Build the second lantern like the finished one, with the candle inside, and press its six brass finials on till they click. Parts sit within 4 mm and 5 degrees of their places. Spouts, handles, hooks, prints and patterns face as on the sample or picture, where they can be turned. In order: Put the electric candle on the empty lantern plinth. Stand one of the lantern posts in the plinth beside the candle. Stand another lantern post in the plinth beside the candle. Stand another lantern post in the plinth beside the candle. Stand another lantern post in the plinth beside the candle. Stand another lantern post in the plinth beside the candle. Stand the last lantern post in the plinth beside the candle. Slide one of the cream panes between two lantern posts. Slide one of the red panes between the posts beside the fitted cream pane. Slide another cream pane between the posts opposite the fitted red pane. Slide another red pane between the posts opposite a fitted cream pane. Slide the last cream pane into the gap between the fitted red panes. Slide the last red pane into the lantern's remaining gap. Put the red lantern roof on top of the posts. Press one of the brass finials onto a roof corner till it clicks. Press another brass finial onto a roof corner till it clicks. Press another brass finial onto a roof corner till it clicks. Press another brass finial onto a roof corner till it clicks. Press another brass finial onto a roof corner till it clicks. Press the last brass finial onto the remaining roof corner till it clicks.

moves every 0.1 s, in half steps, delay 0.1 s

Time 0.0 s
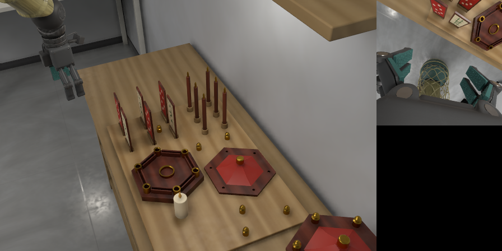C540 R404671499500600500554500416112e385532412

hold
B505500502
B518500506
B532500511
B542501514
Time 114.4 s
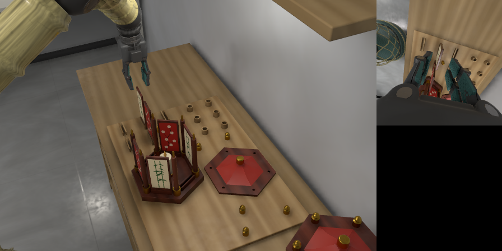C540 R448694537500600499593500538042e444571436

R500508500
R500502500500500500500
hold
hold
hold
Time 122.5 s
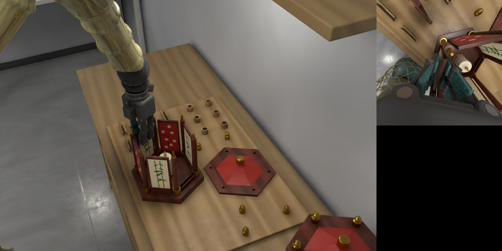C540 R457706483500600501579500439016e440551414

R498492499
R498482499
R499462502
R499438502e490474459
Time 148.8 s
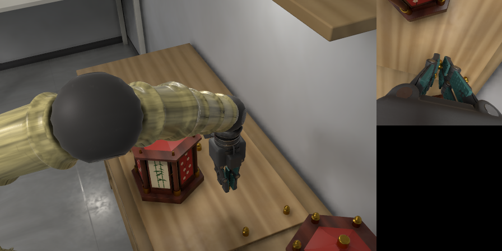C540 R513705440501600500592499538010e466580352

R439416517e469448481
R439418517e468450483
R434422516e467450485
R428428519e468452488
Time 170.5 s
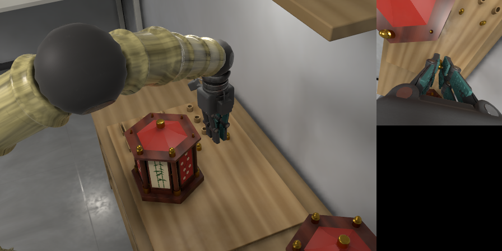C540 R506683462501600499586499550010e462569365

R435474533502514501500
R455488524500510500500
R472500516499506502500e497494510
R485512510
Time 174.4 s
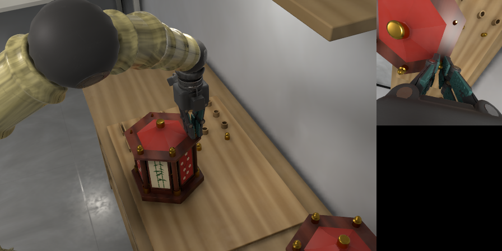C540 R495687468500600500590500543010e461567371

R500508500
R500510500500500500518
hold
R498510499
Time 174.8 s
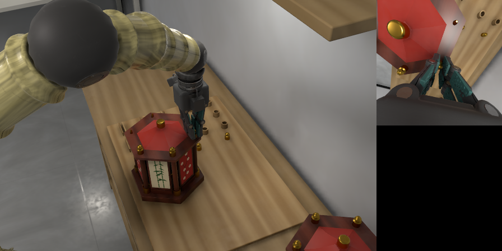C540 R495688468500600500590500543017e461567372

hold
R497496501
R497488501
R499478502
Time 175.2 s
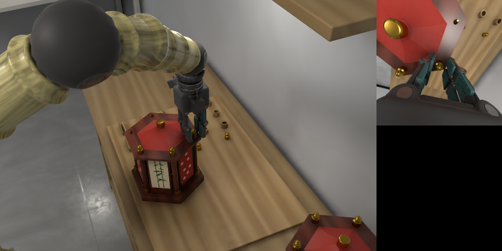C540 R494688468500600500590500543028e461567372

R502460501
R502444504500500500504e489482487
R506448513e492488498
R514462527e497496517
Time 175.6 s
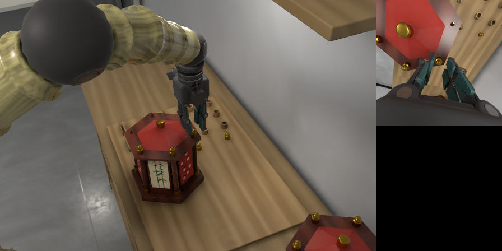C540 R495679469500600500590500543032e459563370

R526488546e507510542
R535510561e517524561
R541530572e522538576
R545540576e522546583
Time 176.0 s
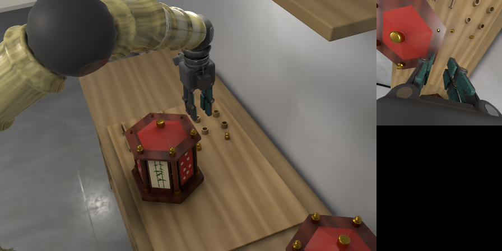C540 R501678480500600500590500543032e461568382

R544552574e522554583
R540562569e521560578
R536572564e519564572
R535578558e517566569
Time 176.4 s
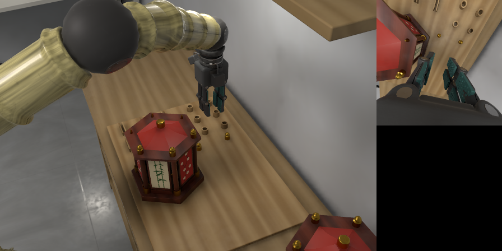C540 R510690495499600499590501543032e466581399

R534580556e515570568
R532580555e512574566
R531576554501498498500e508576563
R528572550
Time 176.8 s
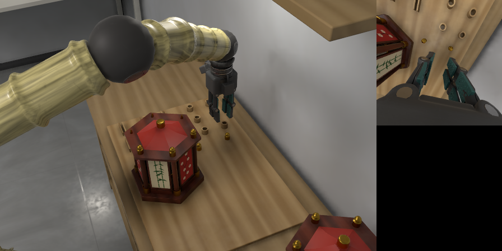C540 R517707508499600499590501543032e468597414

R522564537
R513554522
R506538509
R502522501
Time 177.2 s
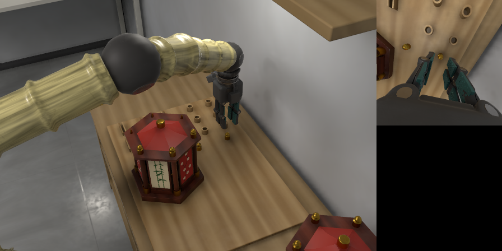C540 R521720515499600500590501544032e468608422

R500510500
R500504500
hold
hold
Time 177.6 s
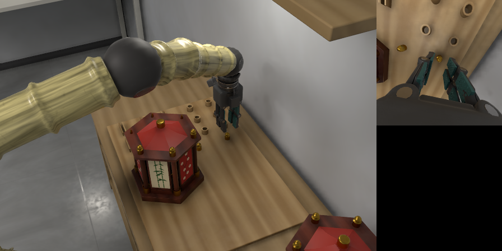C540 R521722515500600500590500544032e468609422

hold
R500508500501500498492
R500518500
R498534499
R500542500
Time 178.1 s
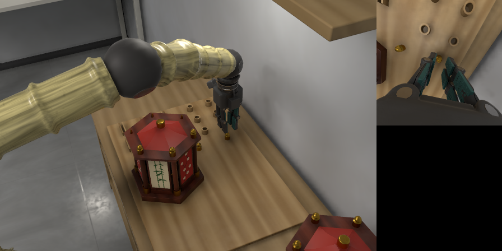C540 R521725515500600500590499544024e469611423

R500538500
R499526502
R497514501
Re504508498
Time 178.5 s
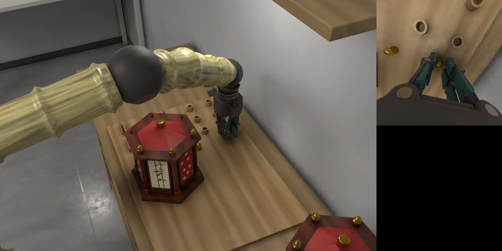C540 R522732515500600500590500544024e469615424

hold
R500500500
hold
R500500500500500500476
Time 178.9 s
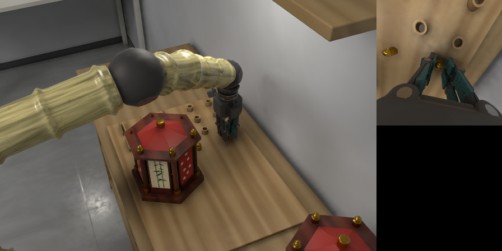C540 R521733515500600500590499544024e469615424

hold
hold
hold
hold
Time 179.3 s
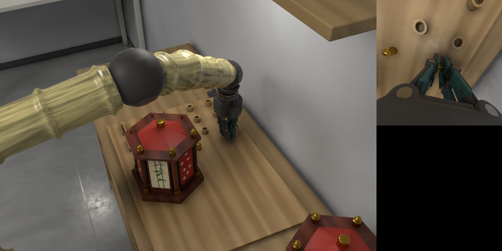C540 R522733515500600501590500544010e469615424

hold
R500494500
R498484499
R495466497
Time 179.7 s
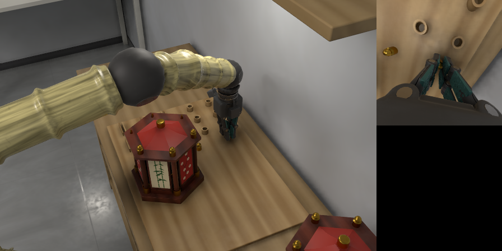C540 R522731515500600501590499544010e469614423

R490446494
R483426490
R472416481
R465410477e493424458
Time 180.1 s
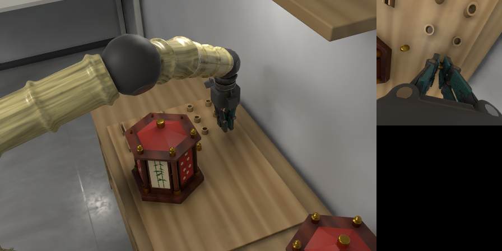C540 R518717512501600501590499544010e468601418

R460408473e490424454
R458408472e487424452
R454410472e485428451
R450416467
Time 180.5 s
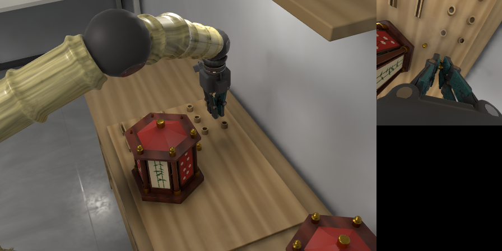C540 R509697506501600501590499544010e465584407

R444424461
R439434458
R432450454e478442447
R434464455e481454451
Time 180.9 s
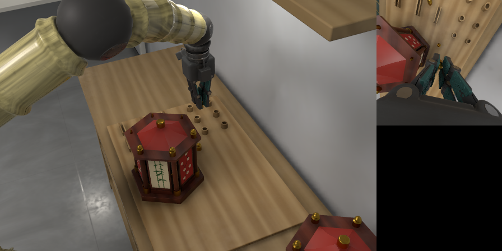C540 R496683497501600501590498544010e460569395

R444472461e484462457
R457482471e489474472
R471494482e493486484
R485506491e499498495
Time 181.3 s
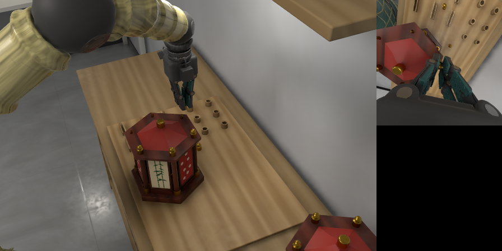C540 R487680490501600500590499544010e457563388

R495514497e503506502
R498514499
R500508500
hold
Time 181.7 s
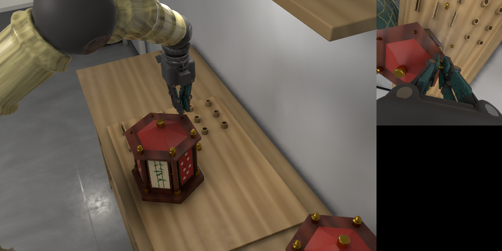C540 R486682489500600500590500544010e458564388

hold
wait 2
R497502501497500501500
R496506502
R498512503
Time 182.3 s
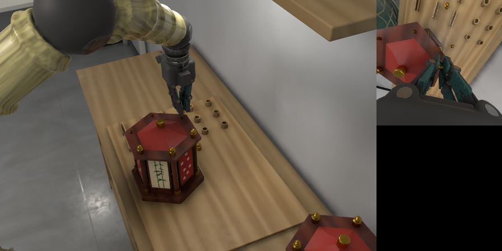C540 R486682489500600499590500544010e458564390

R499514502
R500516500
R500514500
R500508500
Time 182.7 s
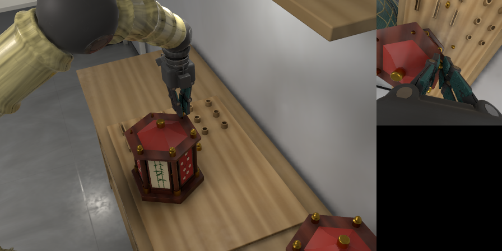C540 R486686489500600499590500544010e459565391

hold
R498500499
hold
R500502500
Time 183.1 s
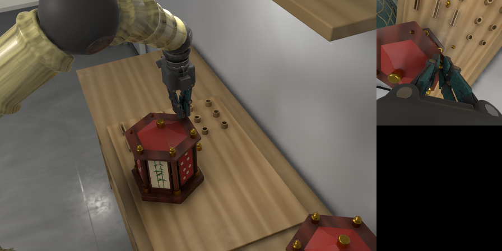C540 R486686489500600499590500544010e459565391

R499510502
R499520502
R500526500
R499534497
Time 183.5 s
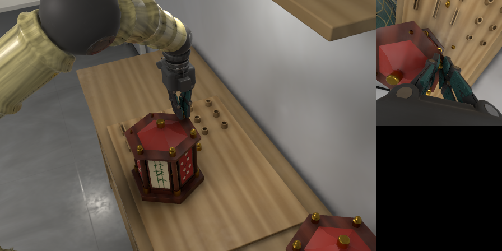C540 R486687490500600499590500544010e459566392

R501538498
hold
R499526497
R499514497e505508496
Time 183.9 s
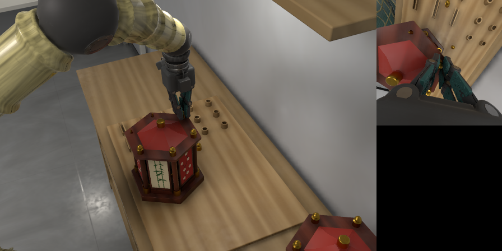C540 R486688490501600500590499544010e459566392

R499504497
R499496497
R498492499
hold
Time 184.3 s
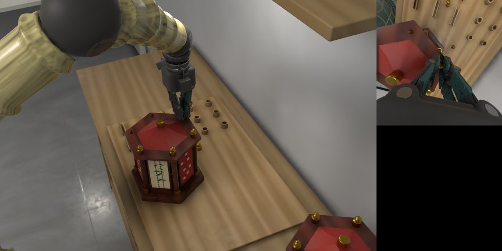C540 R486688489500600499590500544010e459566391

hold
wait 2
R500500500
R500506500
R497508501
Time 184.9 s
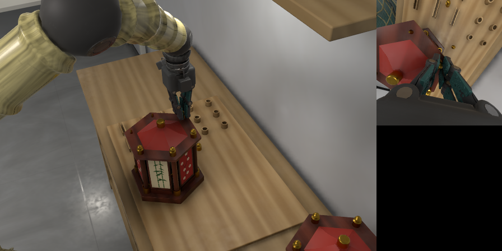C540 R486687489500600499590500544010e459566391

R498510499500500500518
R500510500
hold
hold
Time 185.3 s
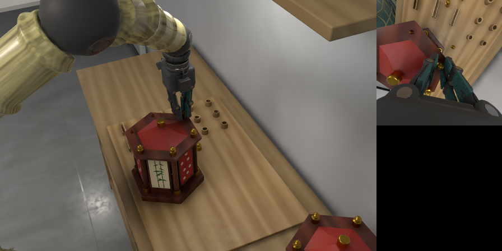C540 R486688489500600499590500544028e459567391

hold
R498488499
R498474499
R499454502
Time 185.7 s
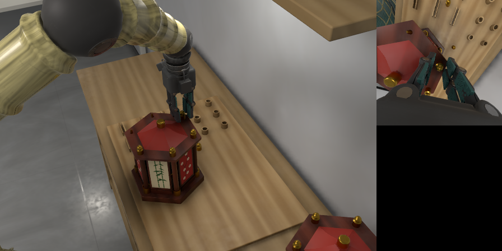C540 R486687489500600499590500544028e459566391

R501442505500502500504e488480486
R508442514500506500500e490484494
R515454525500510500500e493490512
R524482542500516500500e499504537
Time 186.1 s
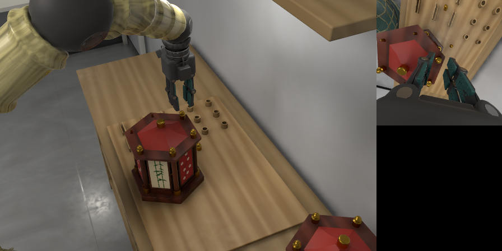C540 R487676491500600500591500541032e456562390

R532510555500520500500e504520556
R535540558500522500500e508536568
R533562553500520500500e512546568
R523582535501514498500e515550556
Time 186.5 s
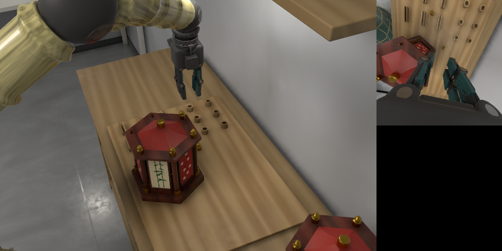C540 R494680503500600499596501527032e458569404

R512596519501508498500e517550541
R503602507501504498500e518550532
R499604502e518550528
R498600499
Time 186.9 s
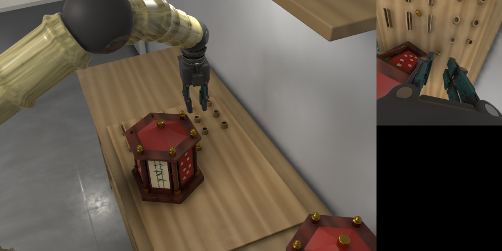C540 R496700507500600499598500522032e462580412

R498592499
R498578499
R500562500
R500542500
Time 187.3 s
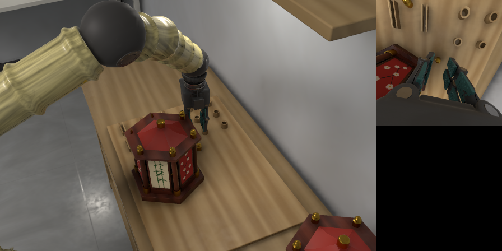C540 R496720507500600500598500522032e464590417

R498526499
R498510499
R500502500
hold
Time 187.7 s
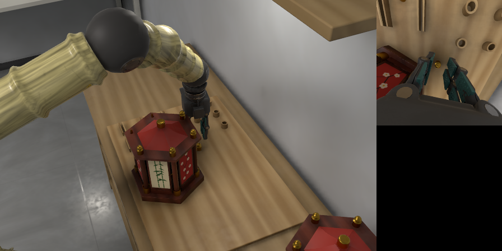C540 R496724507500600500598500522032e465591418

hold
hold
R500508500500500500495
R500518500e507518500
R500532500
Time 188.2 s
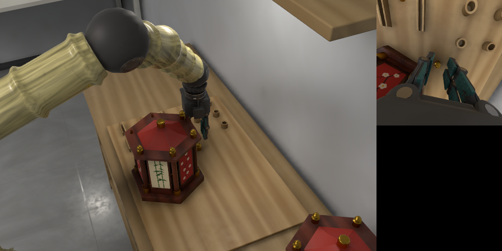C540 R496726507500600500598500522027e465593418

R500542500
R497538501
R499526502
R500514500
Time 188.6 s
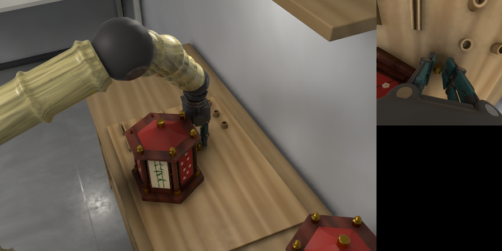C540 R496734507500600500598500522027e466598420

hold
hold
R497500501500500500473
hold
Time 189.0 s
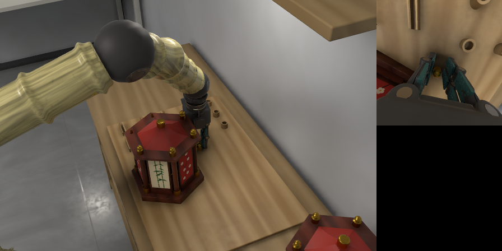C540 R496735507500600500598500522027e466599421

R500500500
hold
R500498500
R498488499
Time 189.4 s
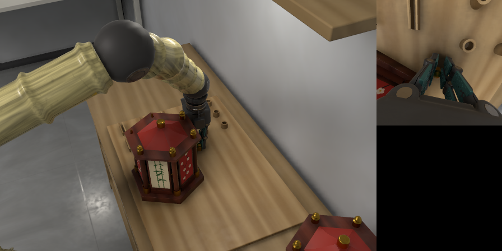C540 R496735507500600500598500522016e466599421

R500474500
R500452500
R499434502
R499414502e490452473
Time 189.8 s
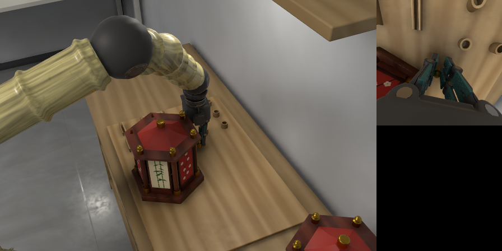C540 R496728507500600500598500522016e465592418

R495404501e490448470
R484400507e484444476
R469404512
R450414514
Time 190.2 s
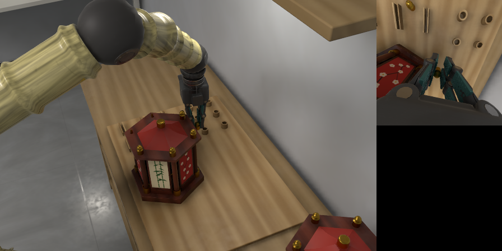C540 R494707507500600500598500522016e461580413

R435420515
R427428505
R424434491e470440477
R425440473e471440464
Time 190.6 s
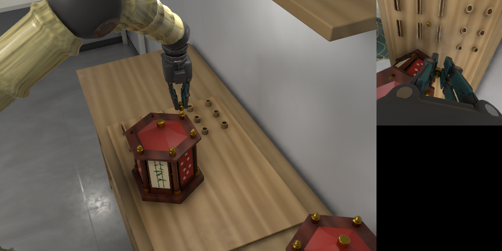C540 R480690509501600500598499522016e454565410

R429446462e472442457
R440460457e478452456
R454476456e483466462
R471500466e492484474
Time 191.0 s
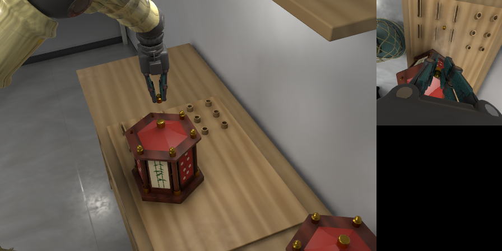C540 R466680500501600500598499522016e448554401

R484520476e501498491
R493526489e503506502
R497520498e506508506
R499510502
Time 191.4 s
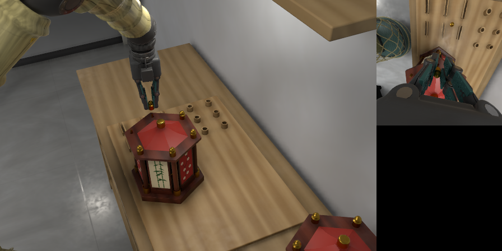C540 R463684496500600500598500522016e449555400

R500504500
hold
hold
hold
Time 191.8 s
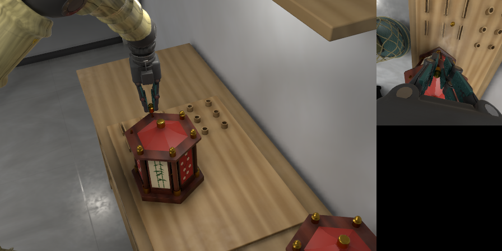C540 R463685496500600500598500522016e449555401

R502502501
R503506499
R501512498
R500516500
R499518502
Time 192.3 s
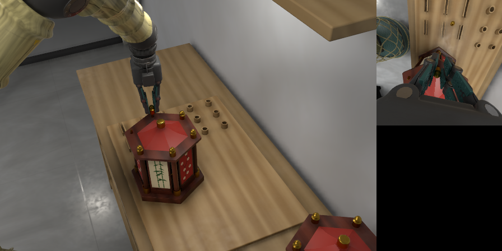C540 R463687496500600500598500522016e449556402

R499516502
hold
R498502499
hold
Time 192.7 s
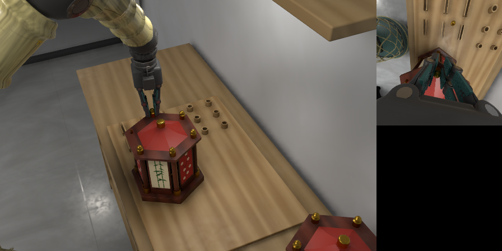C540 R463689496500600500598500522016e450557403

hold
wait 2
R500502500
R500506500501500498510
hold
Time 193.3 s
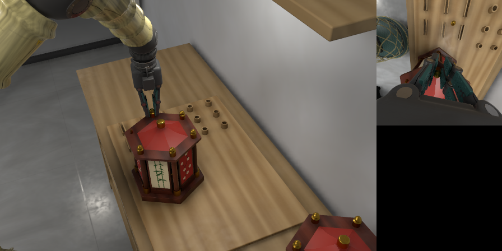C540 R463690496500600500598500522016e450557403

hold
hold
R501498498
R503490488
